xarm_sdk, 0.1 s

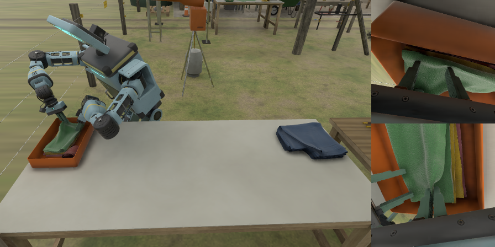R 415 -56 82, -18 30 -94, 70 -63 -34, 4. L 365 14 55, 41 -37 -84, 67 74 0, 50. Base. Camera 730 1313 931, -58 -57 -58, -71 71 1
right.set_servo_cartesian([415.0, -55.7, 82.3, -160.1, -5.5, 46.1])
right.set_gripper_position(34)
left.set_servo_cartesian([364.7, 14.4, 55.3, 179.9, 33.2, 137.8])
left.set_gripper_position(386)
base.move(0.0, 0.0, 0.0)

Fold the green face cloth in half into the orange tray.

right.set_servo_cartesian([414.0, -55.8, 80.3, -159.9, -5.5, 46.1])
right.set_gripper_position(0)
left.set_servo_cartesian([363.7, 15.4, 55.3, 179.9, 33.2, 137.8])
base.move(0.0, -0.1, 0.0)
